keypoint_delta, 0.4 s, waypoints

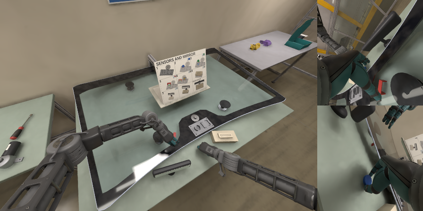R 313 784 203, 20 93 32, -84 0 55, 18, tips 14 24 125, 15 70 126, 6 44 67, -10 41 59. L 68 680 249, 35 90 25, -59 0 81, 96, tips 15 12 123, 21 -106 124, 4 -106 125, -13 -107 122. Base. Camera 1655, 0 80 60, 100 0 0

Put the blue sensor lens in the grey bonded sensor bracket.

R499440511488500508511500492t501505499i501495499m500500500r500502501 L500500501501500498501499498 B500500500
